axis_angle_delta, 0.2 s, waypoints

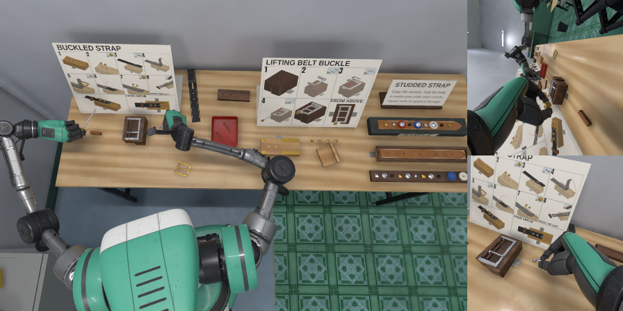R 587 -3 93, 11 46 -88, 99 -15 4, 0, tips 15 40 125, 16 54 126, 7 44 66, -10 42 59, -22 40 53. L 602 300 132, 45 -43 -78, 51 84 -17, 3, tips 15 -34 123, 16 -60 124, 6 -45 62, -10 -43 56, -22 -42 51. Base. Camera 121 -187 1149, 28 -5 -96, -16 -99 1

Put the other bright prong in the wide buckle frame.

right position: 1.9 5.4 -0.1; rotation: -0.03 -0.16 -0.99 3.0; thumb: 0.1 0.9 -0.3; index: 0.1 -0.7 -0.2; middle: 0.0 0.0 0.0; ring: 0.0 0.0 0.0; little: 0.1 0.0 0.1
left position: 0.0 0.0 0.0; rotation: -0.90 -0.40 -0.20 0.1; gripper: 0.0; thumb: 0.1 -1.3 -0.5; index: 0.2 1.3 -0.5; middle: 0.0 0.0 0.1; ring: 0.0 0.0 0.0; little: 0.0 0.0 0.0
base: 0.0 0.0 0.0
